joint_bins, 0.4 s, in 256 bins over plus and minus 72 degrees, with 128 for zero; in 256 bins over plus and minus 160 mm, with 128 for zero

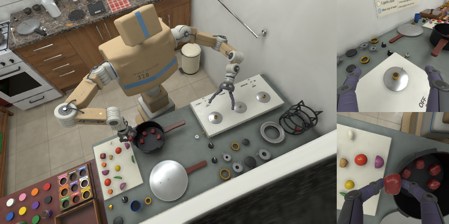R joints 113 52 -121 127 -72 3 70, 310 -331 935, 0 -1 -100, -2 100 -1, 27, tips 0 -23 145, 0 21 146. L joints 30 57 -19 100 -59 6 144, 473 271 985, 49 -69 -53, -82 -58 0, 126, tips 0 75 146, 0 -74 147. Torso joints 527. Base. Camera 798 -250 1970, -43 19 -88, 54 84 -8

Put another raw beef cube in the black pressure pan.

120 97 136 100 132 137 123 26 128 128 128 128 128 128 128 128 128 128 128 128 128 255 128 128 128 128 128 128 128 128 128 128
